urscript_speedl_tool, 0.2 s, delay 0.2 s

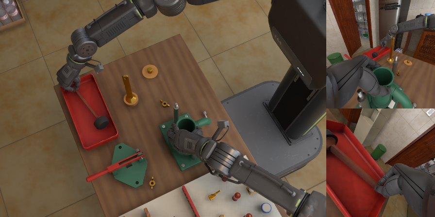R -334 1122 552, 0 100 0, -78 0 -62, 0, tips 14 34 104, 14 42 105, 5 38 53, -9 36 47, -18 35 43. L 42 1003 363, 5 77 64, 100 0 -8, 55, tips 12 -9 105, 17 -79 107, 4 -75 105, -10 -75 102, -23 -76 91. Base. Camera 1148, -2 92 39, 100 3 0

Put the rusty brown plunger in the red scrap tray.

speedl(in_tool([0.000, 0.000, 0.000, 0.00, 0.00, 0.00]), a=5) # right
rq_move(255) # right
set_thumb([-0.007, -0.005, 0.003]) # right
set_index([0.000, -0.006, -0.007]) # right
set_middle([0.000, 0.000, 0.000]) # right
set_ring([0.000, 0.000, 0.000]) # right
set_little([0.000, 0.000, 0.000]) # right
speedl(in_tool([0.000, 0.000, 0.000, 0.00, 0.00, 0.00]), a=5) # left
rq_move(129) # left
set_thumb([0.000, 0.000, 0.000]) # left
set_index([0.000, 0.000, 0.000]) # left
set_middle([0.000, 0.000, 0.000]) # left
set_ring([0.000, 0.000, 0.000]) # left
set_little([0.000, 0.000, 0.000]) # left
set_base([0.000, 0.000, 0.00])
